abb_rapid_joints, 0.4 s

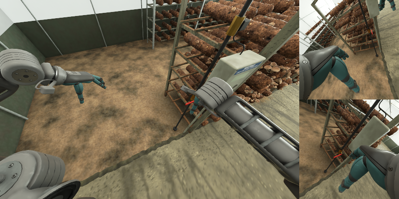R joints 91 16 -83 91 -124 87 -107, 586 33 1079, 0 0 -100, 100 0 0, 96, tips 15 -12 123, 21 106 124, 4 106 125, -13 107 122. L joints 87 132 -63 142 102 -67 15, 288 440 1141, 0 0 -100, -100 0 0, 96, tips 15 12 123, 21 -106 124, 4 -106 125, -13 -107 122. Torso joints 347. Base. Camera 218 46 1502, 46 37 -81, 62 -78 0
T_ROB_R: MoveAbsJ [91.0,16.4,-83.1,91.0,-124.4,86.7,-106.5], vmax, fine, tool0;
T_ROB_R: g_MoveTo 96.0;
T_ROB_R: Set_thumb [15.0,-12.0,123.1];
T_ROB_R: Set_index [21.1,105.6,124.2];
T_ROB_R: Set_middle [3.9,106.3,125.3];
T_ROB_R: Set_ring [-12.5,106.7,121.6];
T_ROB_L: MoveAbsJ [86.5,131.5,-62.6,142.4,102.4,-67.0,14.8], vmax, fine, tool0;
T_ROB_L: g_MoveTo 96.0;
T_ROB_L: Set_thumb [15.0,12.0,123.1];
T_ROB_L: Set_index [21.1,-105.7,124.2];
T_ROB_L: Set_middle [4.0,-106.2,125.3];
T_ROB_L: Set_ring [-12.6,-106.9,121.5];
Set_torso [346.6];
Set_base [0.0,0.0,0.0];

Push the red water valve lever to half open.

T_ROB_R: MoveAbsJ [91.7,16.3,-82.5,90.8,-123.8,87.3,-107.0], vmax, fine, tool0;
T_ROB_L: MoveAbsJ [86.3,131.0,-60.8,141.8,103.5,-68.0,14.9], vmax, fine, tool0;
Set_torso [331.8];
Set_base [0.0,-0.1,0.0];
